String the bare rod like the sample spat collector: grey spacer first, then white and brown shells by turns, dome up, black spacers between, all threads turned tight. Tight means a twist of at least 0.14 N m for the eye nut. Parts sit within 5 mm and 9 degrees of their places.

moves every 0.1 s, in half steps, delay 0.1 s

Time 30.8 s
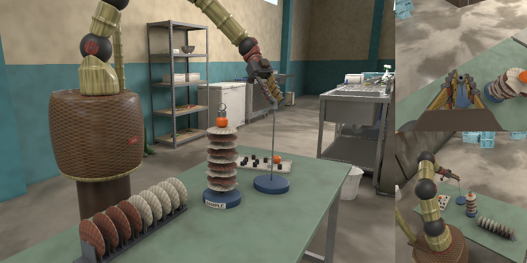C514 R571537514525571434407499464018e472421558

R496588499
R494606500
R496606499e548578501
R496608501e548580501
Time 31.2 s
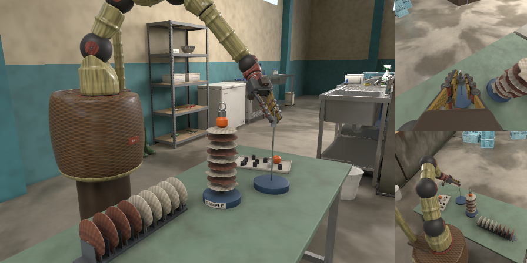C514 R571555514525571434407499464018e477430559

R496608501
R496610499
R496606499
R496606499
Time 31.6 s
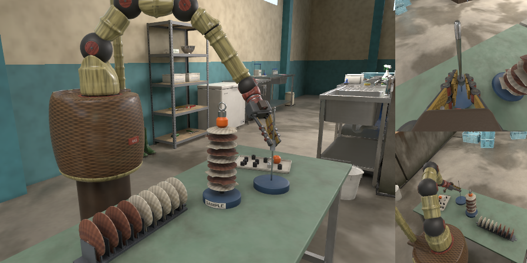C514 R571578514525570434407499464018e485446559

R494606500
R496598499
R496584501
R496558501
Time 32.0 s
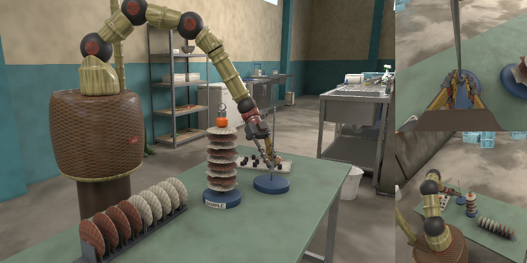C514 R571602514525571434407499464018e491468559

R496534499500500500512
R496512499
hold
hold
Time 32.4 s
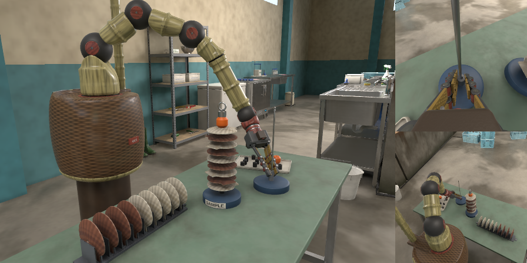C514 R571607514525570433407499464018e492472559

hold
hold
hold
hold
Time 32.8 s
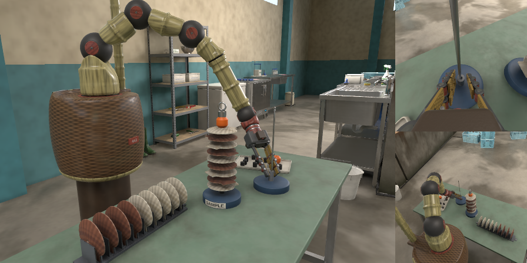C514 R571607514525571434407499464030e492472559

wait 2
R493488512
R486478529
R474462555
R460450570502502501540
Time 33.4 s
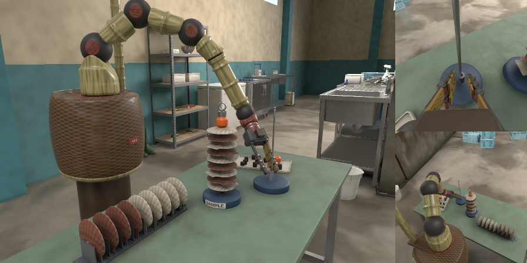C514 R569604518525570434407499464030e491470561

R440438567507508502540
R421436550512514507540
R407436531517518510540
R399436519520522511540
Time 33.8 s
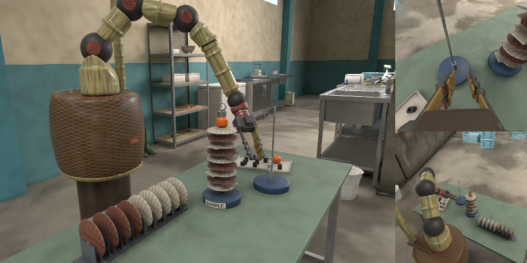C514 R554591531518576437405498470042e484451567

R395436512522524512540
R394438508524524512540
R395440504526522511540
R393442498526522509540
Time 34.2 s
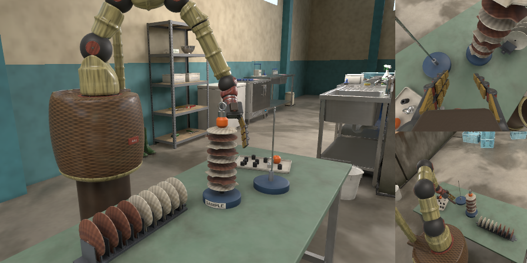C514 R533580533504586449401495484077e474431564

R391444492528522509540
R391448484529522506534
R391452477533522505500
R391458469532520503500
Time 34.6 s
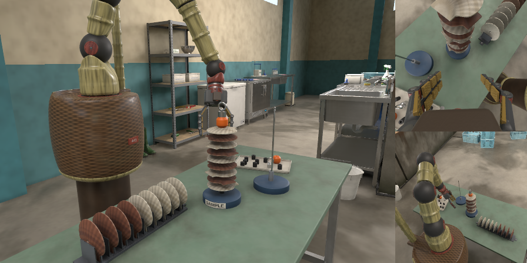C514 R514571531496593464400494495108e464418558

R393464460534520501500
R396470451533520499500
R400476442534520496500
R406482434534520494500
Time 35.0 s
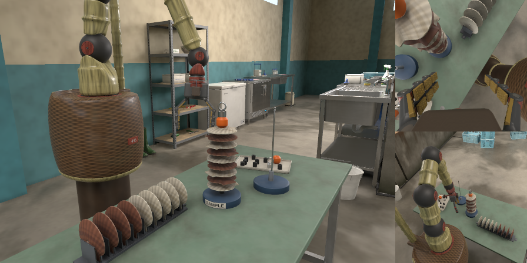C514 R493564523493599488400494507120e450405545

R410488426533518492500
R414494421531518491500
R421502415530516487500e456508405
R428508411529516485500e458520400
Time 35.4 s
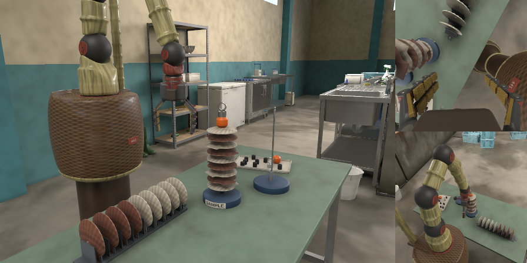C514 R476563507500599512402498519120e439400528

R437514406527516484500
R443520404524516483500
R451522402522516481500
R453528403521518479500
